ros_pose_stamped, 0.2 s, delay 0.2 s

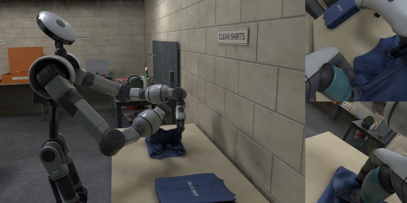R 603 92 134, -2 23 -97, 0 97 23, 1, tips 19 46 152, 25 68 154, 6 68 154. L 765 92 138, -1 23 -97, 0 97 23, 0, tips 20 -48 152, 25 -70 154, 6 -67 152. Base. Camera 343 -1826 774, 12 97 -22, 99 -13 -3
right_pose: {position: {x: 0.6031, y: 0.0917, z: 0.1338}, orientation: {x: -0.001, y: -0.993, z: -0.116, w: 0.008}}
right_gripper: {position: 0.0010}
right_thumb: {thumb_x: 0.0190, thumb_y: 0.0465, thumb_z: 0.1520}
right_index: {index_x: 0.0252, index_y: 0.0678, index_z: 0.1540}
right_middle: {middle_x: 0.0061, middle_y: 0.0679, middle_z: 0.1545}
left_pose: {position: {x: 0.7652, y: 0.0919, z: 0.1377}, orientation: {x: 0.002, y: -0.993, z: -0.115, w: 0.003}}
left_gripper: {position: 0.0001}
left_thumb: {thumb_x: 0.0200, thumb_y: -0.0478, thumb_z: 0.1516}
left_index: {index_x: 0.0251, index_y: -0.0696, index_z: 0.1539}
left_middle: {middle_x: 0.0063, middle_y: -0.0669, middle_z: 0.1523}
base: {forward: 0.0000, left: 0.0000, turn_left: 0.000}

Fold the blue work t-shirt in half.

right_pose: {position: {x: 0.6010, y: 0.0436, z: 0.0956}, orientation: {x: 0.001, y: -0.986, z: -0.168, w: 0.005}}
right_gripper: {position: 0.0000}
right_thumb: {thumb_x: 0.0257, thumb_y: 0.0785, thumb_z: 0.1381}
right_index: {index_x: 0.0290, index_y: 0.0458, index_z: 0.1441}
right_middle: {middle_x: 0.0067, middle_y: 0.0569, middle_z: 0.1491}
left_pose: {position: {x: 0.7637, y: 0.0431, z: 0.0995}, orientation: {x: 0.001, y: -0.986, z: -0.168, w: 0.001}}
left_gripper: {position: 0.0000}
left_thumb: {thumb_x: 0.0256, thumb_y: -0.0781, thumb_z: 0.1383}
left_index: {index_x: 0.0286, index_y: -0.0467, index_z: 0.1441}
left_middle: {middle_x: 0.0067, middle_y: -0.0604, middle_z: 0.1492}
base: {forward: 0.0000, left: 0.0001, turn_left: 0.000}
